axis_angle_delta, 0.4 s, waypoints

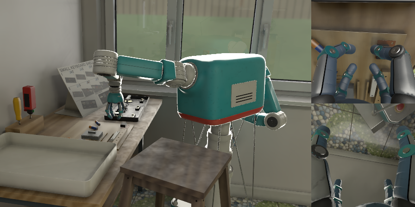R 152 -253 553, -2 2 -100, 99 13 -2, 126, tips 0 -73 123, 72 0 123, 0 72 123, -72 0 123. L 349 403 791, 0 -1 -100, 0 -100 1, 38, tips 0 26 123, 26 0 123, 0 -26 123, -26 0 123. Base. Camera -889 1157 1291, 74 -61 -29, -63 -78 3

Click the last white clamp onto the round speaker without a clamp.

right position: 0.0 0.0 0.0
left position: -7.6 6.1 -0.3; rotation: 0.02 -0.05 -1.00 1.7; gripper: 3.8; thumb: 0.0 0.0 0.0; index: 0.0 0.0 0.0; middle: 0.0 0.0 0.0; ring: 0.0 0.0 0.0
base: 0.0 0.0 0.0
